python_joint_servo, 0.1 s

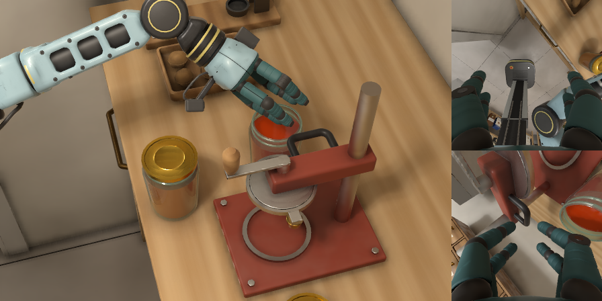R joints 49 -19 48 84 95 61 78, 537 -548 199, 10 -84 -53, 50 50 -71, 30, tips 19 -23 131, 19 23 131, -19 23 131, -19 -23 131. L joints 108 -7 -84 60 -76 102 -21, 461 -92 346, 0 0 -100, 0 -100 0, 112, tips 19 66 131, 19 -66 131, -19 -66 131, -19 66 131. Torso joints 823. Camera -98 -801 954, 54 30 -78, 49 -87 0
right.servo_j([0.853, -0.326, 0.842, 1.466, 1.660, 1.058, 1.359])
right.gripper.move(0.030)
right.move_thumb(0.019, -0.023, 0.131)
right.move_index(0.019, 0.023, 0.131)
right.move_middle(-0.019, 0.023, 0.131)
right.move_ring(-0.019, -0.023, 0.131)
left.servo_j([1.885, -0.121, -1.465, 1.039, -1.333, 1.782, -0.366])
left.gripper.move(0.112)
left.move_thumb(0.019, 0.066, 0.131)
left.move_index(0.019, -0.066, 0.131)
left.move_middle(-0.019, -0.066, 0.131)
left.move_ring(-0.019, 0.066, 0.131)
torso.move(0.823)

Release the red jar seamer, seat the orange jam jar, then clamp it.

right.servo_j([0.831, -0.237, 0.830, 1.390, 1.723, 1.050, 1.385])
right.move_thumb(0.019, -0.024, 0.132)
right.move_index(0.019, 0.023, 0.132)
right.move_ring(-0.019, -0.023, 0.132)
left.servo_j([1.884, -0.122, -1.465, 1.038, -1.333, 1.781, -0.367])
